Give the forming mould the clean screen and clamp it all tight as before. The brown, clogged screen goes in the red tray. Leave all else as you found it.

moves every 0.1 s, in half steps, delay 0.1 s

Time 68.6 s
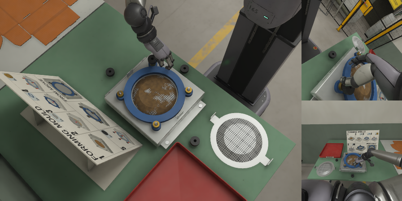C567 R502727385500600500573500431043t516513605i520568606m505568605r491534555e494654465

R456498501500500500500t498497500
R473498496t497500500
hold
hold
hold
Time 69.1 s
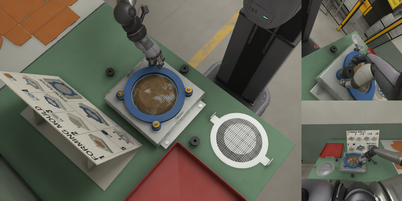C567 R495726386500600500573500431047t513509604i520568606m505568605r491534555e494655465

hold
R503500500500498500500t500505500i500496500m500496500
R503500500500496500500t500512500i500488500m500488500
Rt500512500i500488500m500488500
R501500498500496500500t500502500i500499500m500499500
R501498498500494500500t500506499i499498499m500499499r500500499
R501498498500492500500t501511497i499496498m500496498r500500497
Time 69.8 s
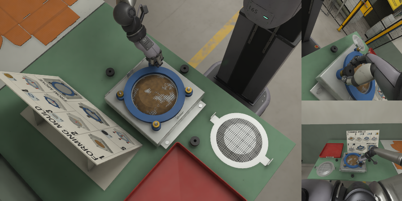C567 R495727386500600500574500433029t513518605i520559606m506559606r491534555e494655465

R503496500500486500500t501514497i499493498m499493498
R503494500500480500500
R501492498500474500500t501513497i499494499m500494498r500500498e491502481
R501494498500474500500t501514497r500500498e490498479
R503496500500474500500i500493499r500500498
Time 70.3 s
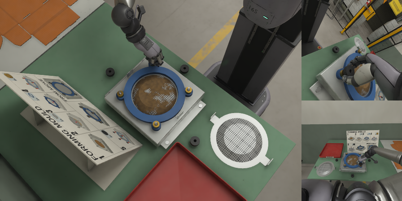C567 R494726386500600500580500440026t513520604i520558605m505558605r491534552e493654462

R501496498500476500500r500500498
R503496500500478500500
R501494498500480500500r500501498
R503486500
R500474500
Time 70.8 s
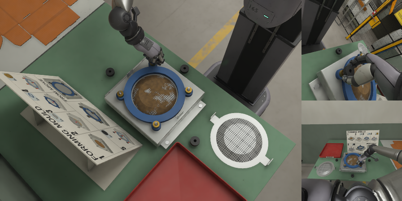C567 R494725386500600500589499454026t513520604i520558605m506558605r491534549e491653459

R488460511502502501500r500501498
R471454524502510501500
R443472546502518501500
R422500563500524500500
R412542570500528500500
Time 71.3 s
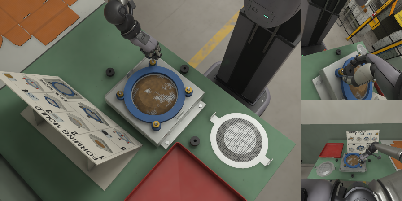C567 R491719388500600500588500453026t513520604i520558605m506558605r491536547e493653462

R413576568500528500500
R424600559500528500500
R436610550502528501500
R453606536502524501500
R471594524500518503500
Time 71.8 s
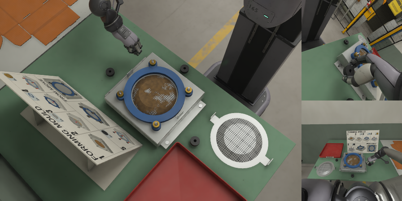C567 R475733401501600499578499437026t513520604i520558605m506558605r491536547e494657466

R486572512
R495548507
R499526502
R500512500
hold
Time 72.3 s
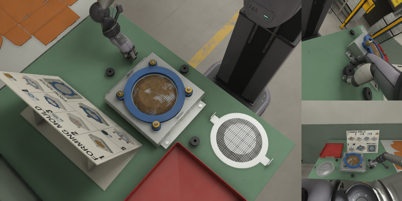C567 R471746404500600500573500432026t513520604i520558605m506558605r491536547e492660462

hold
hold
Rt501510498i499495499m500496499
R503498500500498500500t500503500i500498500m500498500
R503498500500496500500t500499500i500501500m500501500
R503496500500494500500t500498500i500502500m500502500
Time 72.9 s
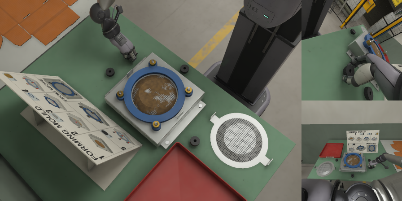C567 R471747404500600500573500432026t513520604i520558605m506559605r491536547e492660462

R501488498t500497500i500504500m500504500
R501472498t500496500i500505500m500504500
R506448495t500494500i500507500m500505500r500499504e512494525
R514426490t500496500m500504500e517496539
R530404477500502500500r500500505e524494546
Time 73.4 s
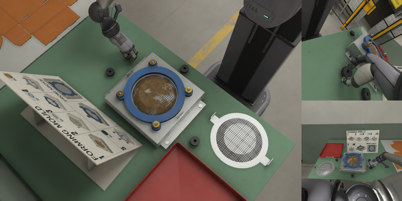C567 R471744404500600500575500434037t513515605i521564605m506564605r491535547e493659463

R548390466r500499505
R566386451r500499504
R580394439500504500500r500499503
R594422429i499500500
R598458427
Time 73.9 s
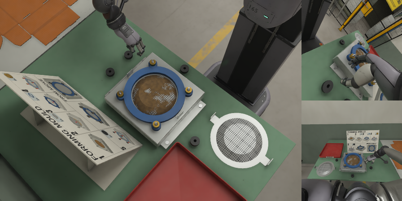C567 R480724397500600499574500433042t513512605i521567605m506566605r491534555e497658470

R582500438501502498500
R560534456
R534552475
R518554488
R508546496
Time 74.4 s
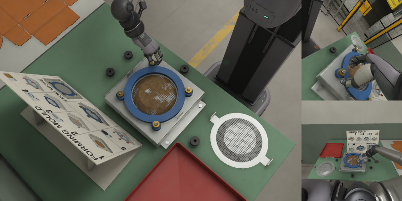C567 R494723386500600500573500431042t513512605i520567605m506566605r491534555e495655466

R504536498
hold
R501512498
hold
hold
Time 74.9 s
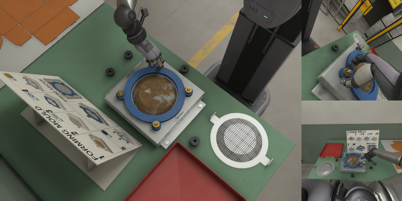C567 R495730386501600500573500431042t513512605i520567605m506566605r491534555e493656464

hold
hold
R502500501t500509500i500492500m499492500
R502502501t500512500i500488500m499488500
Rt500512500i500488500m500488500
R501500498499498502500t500502500i500498500m500499500
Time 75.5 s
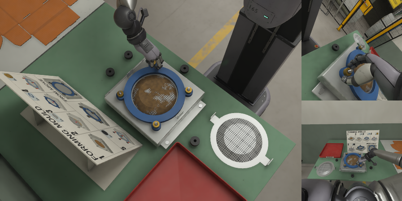C567 R494731386500600500573500432025t513521605i520558606m505558605r491534555e493656464

R501500498499496502500t500506498i500497499m500498499r500500499
R501500498500494500500t501511496i500495498m500495498r500500498
R503500500500494500500t501515496i499492498m500492498r500500497
R503496500500494500500
R503486500t501512497r500500498
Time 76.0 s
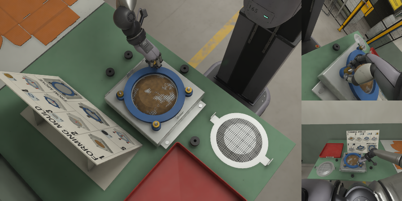C567 R494731386500600500575500434016t513526604i520554605m505554605r491534553e493656463

R503474500r500500498
R503460500t501507498i500496499m500497499r500500498
R502450501r500500498
R497440515t501508498r500501498
R489438536502502501500r500501498
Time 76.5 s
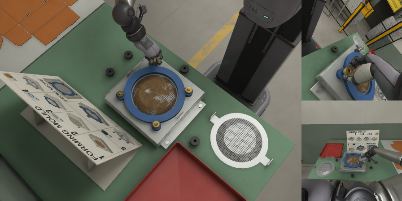C567 R494725386500600499576500435016t513525604i520554605m505554605r491534550e494655465

R477458572
R466490601500504500500
R461536615500504500500t501509497r500501499
R462574613t501511497i499495499m499496498
R466602601503504500500t501512496i499494498m499495498r500501499
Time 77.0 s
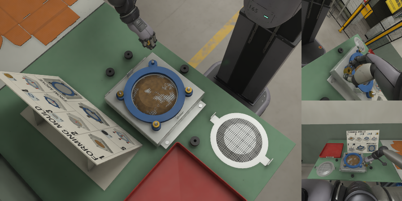C567 R489722401500600499574500433016t513526604i520554605m505554605r491535548e501662477

R473616584503504500500
R481612562t501512496i499492498m500494498
R487600540
R494574523
R498552510
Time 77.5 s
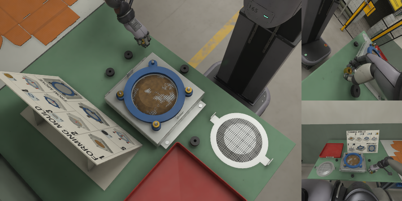C567 R484742415500600500573499432015t513526604i520554605m505554605r491536547e505667482

R500528503
hold
R501504498
hold
hold
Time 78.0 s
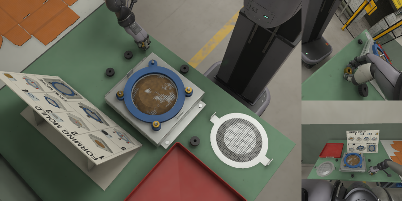C567 R484747416500600500573500432015t513526604i520554605m505554605r491536547e503665479

hold
Rt500506499i499496499m500497499
R501498498500498500500t500501500i500500501m500499500
R501498498500496500500t500499500i500502500m500502500
R501496498500494500500t500498500i500503500m500503500
R501488498t500497500i500504500m500504500
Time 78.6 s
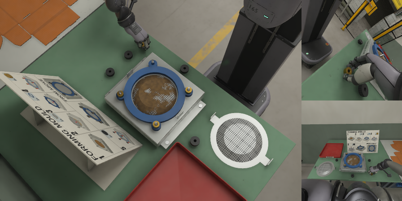C567 R484747416500600500573500432018t513525604i521555606m505554605r491536547e503665479

R501474498t500492500i500508500m500508500r500499502
R499452492t500492500i500508500m500508500r500499504
R498434482t500493500r500498505
R489422456r500499505
R482416431500502500500r500499504
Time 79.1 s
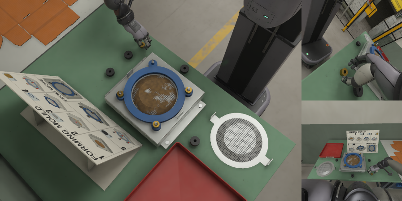C567 R484742415500600500575500434035t513516604i521564606m505564605r491535551e504666481

R474414408r500500503
R471418394t500499500i499500500
R468422385500502500500
R467428379e450438397
R466440374
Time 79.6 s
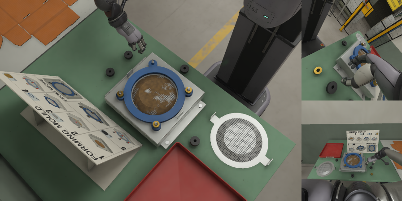C567 R479726399500600500574500433038t513514604i520565606m505564605r491534555e497657470

R465454368500502500500
R464472363
R465486361499502502500
R468500365
R470512376497502500500
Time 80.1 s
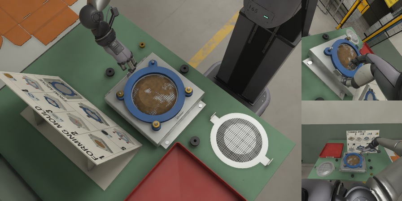C567 R471718374500600501573500432038t513514604i520565606m505564605r491534555e489648446

R477530403
R484546435
R492554465499502502500
R496552485
R499544494
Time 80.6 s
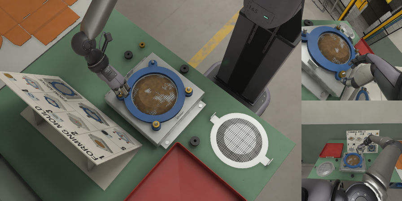C567 R466724356501600500573500432038t513514604i520565606m505564605r491534555e488653426

R501534498
R502522501
hold
hold
hold
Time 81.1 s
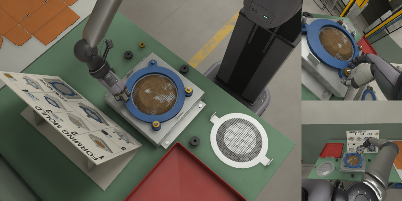C567 R466730356500600500573500431038t513514604i520565606m505564605r491534555e488657423

R503500500
hold
Rt500504500i500495500m500496500
R503500500t500512500i500488500m500488500
R504502501i500487500
R504502501500498500500t500510500i500494499
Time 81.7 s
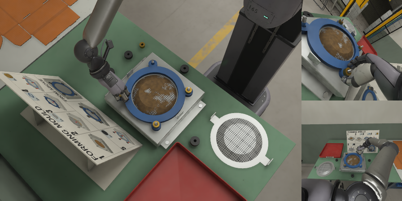C567 R466731356500600500572500431025t513521604i520558606m505558605r491534555e488657423

R503500500500496500500t500503500i500495499m500495500
R503500500500494500500t500503499m500499499
R503500500500494500500t501508497i499494498m500497498r500500498
R502500501500494500500t501509497i499495499
R502498501r500500498
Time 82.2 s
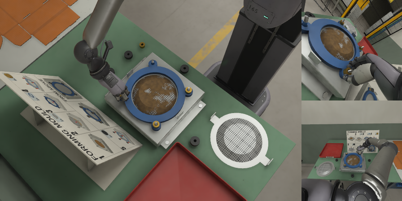C567 R466731356500600500574500433017t512524604i520553605m505553604r491534554e488658423

R502488501500496500500t501510498i499494499m500497499r500500498
R503476500m500496499r500500498
R503460500i499493498r500500498
R502448501t502510497r500500498
R495438511502508501500r500500498
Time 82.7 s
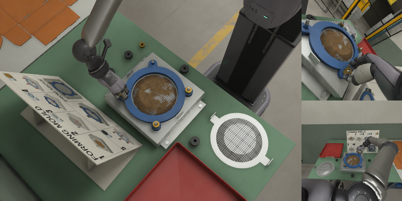C567 R466728356500600500576500435016t512524604i520553606m505552605r492534551e488656423

R482436522502518501500r500500498
R464452541500530500500r500501498
R447476558500540500500
R440512568500546500500
R439540567500548500500t501511497r500501498
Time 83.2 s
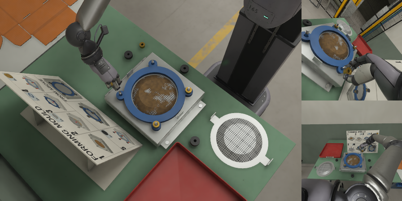C567 R460719362500600500565500424016t513525604i520553606m505552605r491535548e488651430

R445566561500548500500i499492498e498536552
R451580556500548500500m500496499e497542542
R458592549500548500500t502512496m500495498
R464594541500546500500i499492497
R475592532502540501500
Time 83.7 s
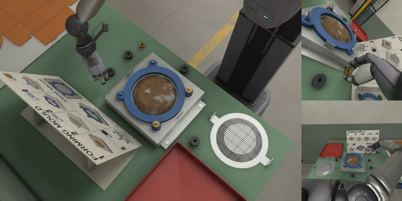C567 R450733373501600500537500407015t512525604i520553606m505552605r491536547e487656439

R483582520500530503500t502513496
R492564511500518503500
R498544506499510502500
R502526501
hold
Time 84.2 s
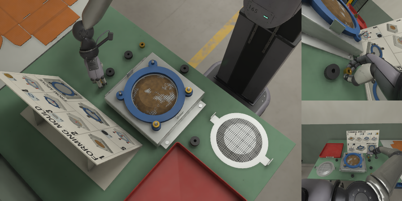C567 R447746377500600500522500402015t512525604i520552605m505552605r491536547e487663439

hold
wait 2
R503498500500498500500t501507498i499496499m500498499
R503498500500496500500t500501500i500500501m500499500
R501498498500494500500t500498500i500502500m500502500
R503496500t500497500i500503500m500503500
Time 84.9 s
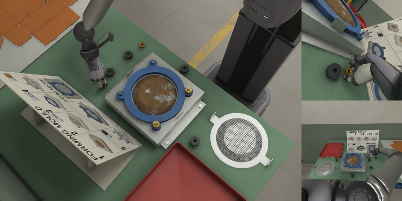C567 R447747377500600500522500402016t512524604i521553606m505553605r491536547e487664439

R503488500t500497500i500504500m500504500
R503472500502498501500t500492500i500510500m500509500r500499502
R506448495502494501500i500510499m500509500r500499504
R514424488500490500500r500500505
R529402472500482500500r500499505
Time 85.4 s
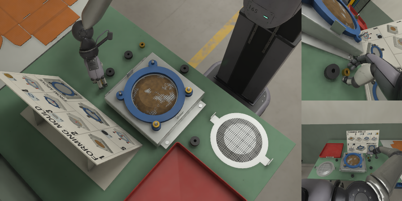C567 R447744376500600500524500403032t512517604i521562606m505561605r492535548e487663440

R548388456500476500500i499501500r500499504
R566386437500472500500r500499504
R581394423500468500500
R595418410500468500500
R604442400500466500500
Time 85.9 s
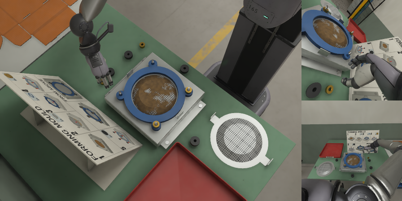C567 R456725368500600500538500408038t512514604i520565605m505564605r492534555e488652440

R611466394500468500500
R614482389500468500500
R615492388500468500500e509496414
R617498389500466500500
R613504391500468500500
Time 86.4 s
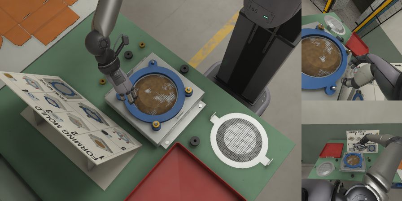C567 R476717347500600500557500418038t512514604i520565605m505564605r492534555e489646427

R608512398500470500500
R586530419500476500500
R562546443
R535554468498492499500
R518552485
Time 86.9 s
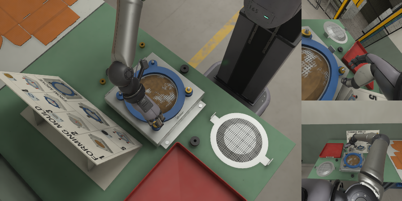C567 R494721329500600501572501430038t512514604i520565605m505564605r492534556e493649409

R508544496
R506536499
R504524501
hold
hold
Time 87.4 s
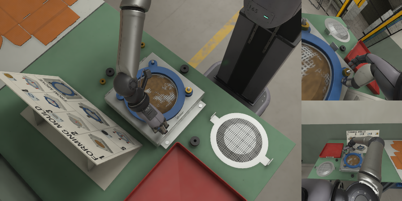C567 R496730328500600500573500431038t512514604i520565605m505564605r492534556e493654406

hold
hold
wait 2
R501500498t501508500i500492500m500492500
Rt501512500i500489500m500489500
R501502498500498500500i500489500m500489500
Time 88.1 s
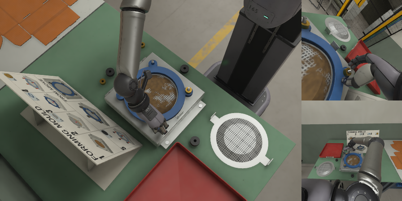C567 R496731328500600500572500431031t512517604i520561605m505560605r492534556e493655406

R503500500500496500500t500500501i500499500m501500500
R503500500500494500500t500503499i500499499m500499499r500500499
Rt501509497i500497499m500497498r500500497
R503498500500494500500t501514496i499493499m500493498
R503496500
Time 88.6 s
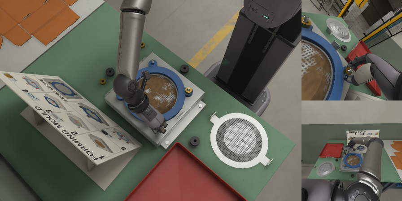C567 R496731327500600500574500433017t513525604i520555605m505554604r492534554e493655405

R503486500500496500500r500500498
R504474501t501507498i500496499m500497499r500500498
R503458500r500500498
R503448502r500500498
R495440514r500500498
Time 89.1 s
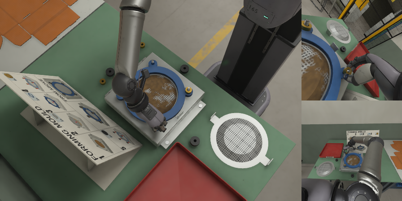C567 R496727327500600500576500435016t513525604i520554605m505553604r492534551e494654406

R487438532
R470450564r500501498
R453466594
R443482616502502501500
R438490627
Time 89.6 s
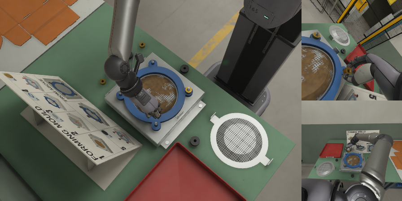C567 R491718337500600500575500434016t513525604i520554605m505553604r492535548e491647414

R436496633500502500500t501508498r500501499e483502615
R436498633500502500500t501509498i499495498m500496499e490508615
R435498635t501511497i499494498e496516614
R434500632500502500500m499495498e503514604
R435512631t501512497i499493498m499494498e505522594
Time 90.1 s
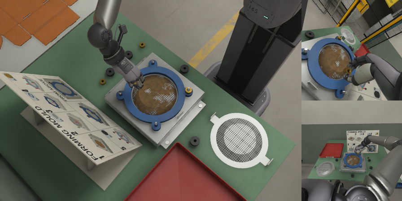C567 R478717363500600499574500433016t513525604i520554605m506553605r492536547e488647436

R438530627502502501500
R444558615502502501500
R451582602
R460602582503502500500
R468610563t501508498i499495499m501498500
